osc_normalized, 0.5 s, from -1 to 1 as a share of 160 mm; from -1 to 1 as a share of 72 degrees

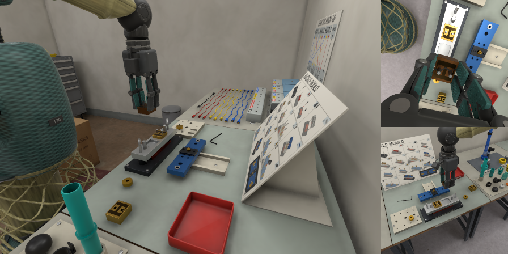R 618 -27 206, 0 1 -100, 99 -13 0, 38. Camera 896 -526 372, -25 88 -41, 97 26 -2

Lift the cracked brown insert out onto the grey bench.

[0.193, -0.396, 0.144, 0.000, 0.000, 0.000, 1.00]
